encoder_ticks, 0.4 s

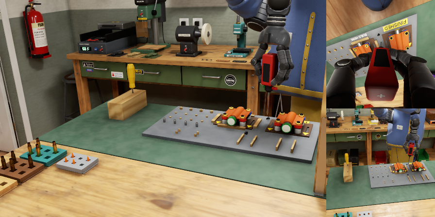R joints 128 10 -99 131 -68 19 121, 486 100 176, 15 1 -99, -1 100 0, 36, tips 0 -29 177, 15 30 178, -15 30 178. Torso joints 634. Camera 1516 794 515, -59 -74 -34, -77 64 -6
3502,2164,924,3537,1273,2264,3430,36,0,-29,177,15,30,178,-15,30,178,634

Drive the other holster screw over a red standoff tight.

3496,2162,938,3575,1283,2254,3435,21,0,-7,170,15,14,173,-15,12,173,634
